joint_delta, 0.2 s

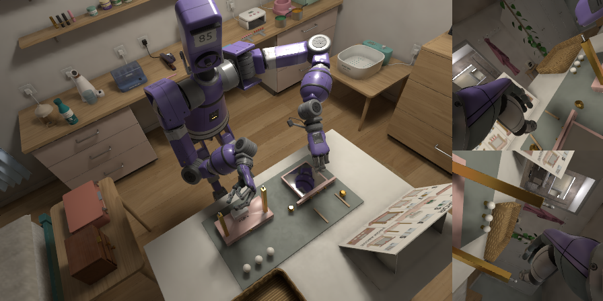R joints 44 8 -41 119 -60 -100 -27, 480 -191 236, 18 -95 -25, 98 18 2, 22, tips 15 28 125, 23 65 126, 6 65 125, -10 40 66. L joints 125 62 -118 119 40 -34 56, 532 170 200, 27 -5 -96, -84 48 -26, 26, tips 15 -26 125, 24 -67 125, 6 -67 125, -10 -40 66. Torso joints 460. Base. Camera 935 -370 1087, -60 26 -75, 55 82 -15

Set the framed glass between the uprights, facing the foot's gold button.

R549469503531522480447499t500500500i500500500m500500500r500500500 L474507492455530495518501t500500500i500500500m500500500r500500500 B500500500
